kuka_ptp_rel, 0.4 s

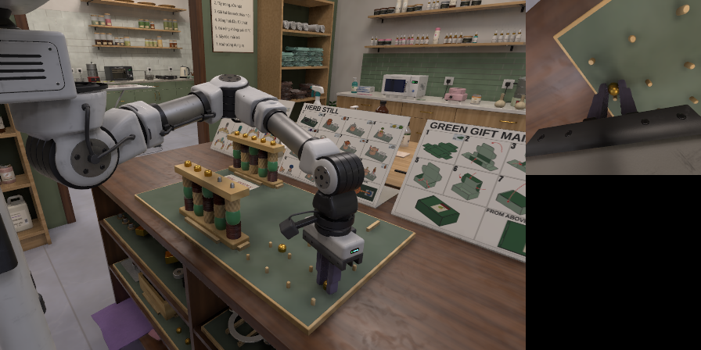R joints -12 101 102 117 86 75 91, 549 -305 31, 0 0 -100, 25 97 0, 19. Torso joints 604. Base. Camera 137 -560 431, 64 68 -36, 73 -69 1

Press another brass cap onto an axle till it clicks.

PTP_REL {A1 -0.76, A2 1.26, A3 -1.89, A4 0.43, A5 -1.87, A6 1.07, A7 0.44}
GRIP(7.9)
